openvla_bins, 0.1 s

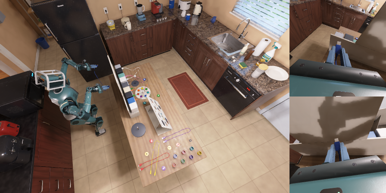R -442 -111 1483, 79 -21 57, 53 69 -49, 17. L -669 -412 1698, 80 -21 57, 53 69 -49, 17. Base. Camera 1508, -8 -53 -84

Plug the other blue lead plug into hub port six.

128 128 128 128 128 128 0 128 127 128 128 128 128 0 128 128 128
